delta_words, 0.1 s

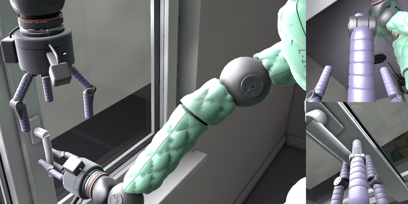R -256 537 712, -81 0 59, 59 11 80, 28. L -165 300 519, 0 100 0, 59 0 81, 102. Camera 1727, 0 47 88, 100 0 0

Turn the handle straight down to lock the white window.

R left 8 up 2 near 8 tipnear 3 ccw 1 tipleft 2 open 40 L left 2 down 1 near 2 tipaway 0
